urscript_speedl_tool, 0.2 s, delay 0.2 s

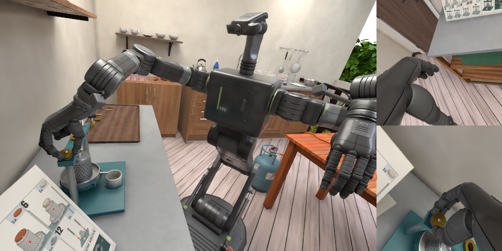R -284 305 401, 0 100 -1, -92 -1 -40, 19, tips 9 29 124, 24 59 125, 6 68 126, -10 42 56, -22 42 51. L 365 241 340, 0 100 0, 60 0 80, 96, tips 15 12 123, 21 -106 124, 4 -106 125, -13 -107 122, -28 -104 102. Base. Camera 535, 5 42 91, 99 -13 0

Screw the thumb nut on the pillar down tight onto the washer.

speedl(in_tool([0.000, 0.000, 0.000, 0.00, 0.00, 0.00]), a=5) # right
rq_move(192) # right
set_thumb([0.000, -0.014, -0.002]) # right
set_index([0.001, 0.005, 0.001]) # right
set_middle([0.004, 0.012, -0.001]) # right
set_ring([0.000, 0.000, 0.000]) # right
set_little([0.000, 0.000, 0.000]) # right
speedl(in_tool([0.000, 0.000, 0.000, 0.00, 0.00, 0.00]), a=5) # left
rq_move(0) # left
set_thumb([0.000, 0.000, 0.000]) # left
set_index([0.000, 0.000, 0.000]) # left
set_middle([0.000, 0.000, 0.000]) # left
set_ring([0.000, 0.000, 0.000]) # left
set_little([0.000, 0.000, 0.000]) # left
set_base([0.000, -0.001, 0.00])
